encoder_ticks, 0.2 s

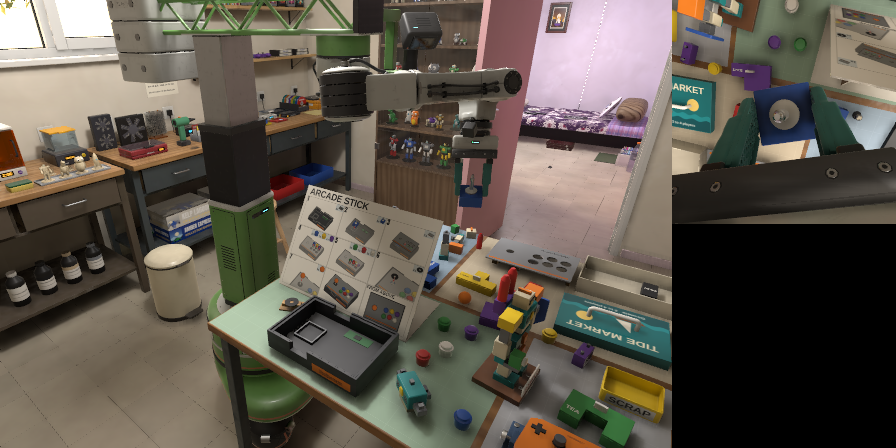R joints 65 98 -86 118 -95 97 127, 720 -96 341, 11 -25 -96, -96 -26 -5, 49. Torso joints 513. Base. Camera 903 -1016 686, -46 78 -43, 86 50 -1
2792,3166,1068,3393,966,3153,3497,49,513,0,0,2048

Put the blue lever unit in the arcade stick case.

2876,3170,1059,3392,958,3147,3434,39,513,0,0,2048
